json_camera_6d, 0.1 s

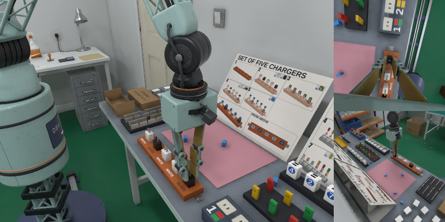R 64 169 693, 4 89 45, -88 25 -40, 22. Base. Camera 536, -5 -89 -45
{"arm": {"position": [0.064, 0.169, 0.693], "rotation": [0.470, 0.381, -0.796, -0.881, 0.249, -0.402], "gripper": 0.022}, "base": [0.000, 0.000, 0.000]}

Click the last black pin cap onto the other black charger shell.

{"arm": {"position": [0.064, 0.174, 0.696], "rotation": [0.470, 0.378, -0.798, -0.881, 0.250, -0.401], "gripper": 0.000}, "base": [0.000, 0.000, 0.000]}
